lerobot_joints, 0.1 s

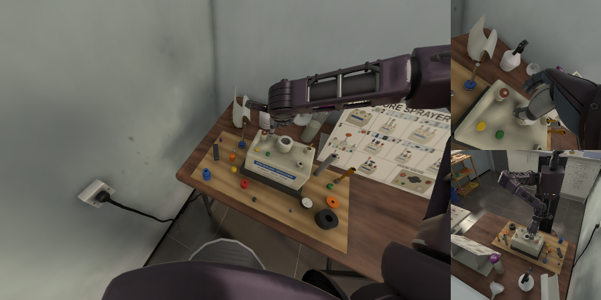R joints 118 30 -126 114 67 -73 112, 512 -111 227, -1 -1 -100, 91 -41 0, 40, tips 13 13 105, 20 66 105, 5 66 105, -8 34 52, -18 33 48. Torso joints 644. Base. Camera 123 7 606, 59 8 -80, 12 -99 0
{"j1.pos": 117.6, "j2.pos": 29.9, "j3.pos": -125.6, "j4.pos": 114.2, "j5.pos": 66.8, "j6.pos": -72.8, "j7.pos": 112.0, "grip.pos": 50, "thumb_x.pos": 12.9, "thumb_y.pos": 13.1, "thumb_z.pos": 104.8, "index_x.pos": 20.1, "index_y.pos": 65.8, "index_z.pos": 105.5, "middle_x.pos": 5.4, "middle_y.pos": 65.6, "middle_z.pos": 105.4, "ring_x.pos": -8.4, "ring_y.pos": 34.0, "ring_z.pos": 52.1, "little_x.pos": -18.1, "little_y.pos": 32.8, "little_z.pos": 48.4, "t1.pos": 644.0, "forward.pos": 0.0, "left.pos": 0.0, "turn_left.pos": 0.0}

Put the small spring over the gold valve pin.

{"j1.pos": 115.9, "j2.pos": 15.7, "j3.pos": -127.4, "j4.pos": 104.1, "j5.pos": 73.1, "j6.pos": -72.6, "j7.pos": 120.9, "grip.pos": 49, "thumb_x.pos": 12.8, "thumb_y.pos": 12.7, "thumb_z.pos": 104.8, "index_x.pos": 20.2, "index_y.pos": 65.1, "index_z.pos": 105.6, "middle_x.pos": 5.4, "middle_y.pos": 65.7, "middle_z.pos": 105.4, "ring_x.pos": -8.4, "ring_y.pos": 34.0, "ring_z.pos": 55.1, "little_x.pos": -17.4, "little_y.pos": 33.5, "little_z.pos": 48.8, "t1.pos": 644.9, "forward.pos": 0.0, "left.pos": 0.0, "turn_left.pos": 0.0}
